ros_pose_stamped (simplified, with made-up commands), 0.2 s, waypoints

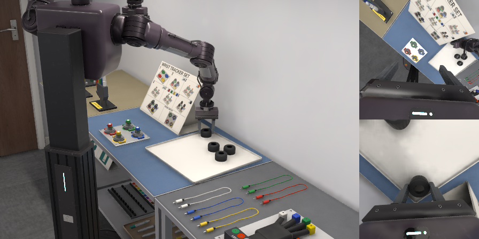R 487 -392 29, 0 0 -100, -33 94 0, 53. L 440 -50 501, 0 0 -100, 0 -100 0, 110. Base. Camera -1547 -992 971, 87 32 -38, 34 -94 0
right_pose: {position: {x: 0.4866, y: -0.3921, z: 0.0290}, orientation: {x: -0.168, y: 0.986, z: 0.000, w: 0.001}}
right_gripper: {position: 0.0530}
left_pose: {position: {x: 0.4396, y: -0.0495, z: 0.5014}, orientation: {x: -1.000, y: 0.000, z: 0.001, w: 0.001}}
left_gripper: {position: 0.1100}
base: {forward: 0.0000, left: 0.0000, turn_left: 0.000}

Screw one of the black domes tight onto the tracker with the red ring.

right_pose: {position: {x: 0.4790, y: -0.3841, z: 0.0689}, orientation: {x: -0.224, y: 0.975, z: 0.000, w: 0.000}}
right_gripper: {position: 0.0433}
left_pose: {position: {x: 0.4396, y: -0.0494, z: 0.5013}, orientation: {x: -1.000, y: 0.000, z: 0.001, w: 0.001}}
base: {forward: 0.0002, left: 0.0004, turn_left: 0.000}
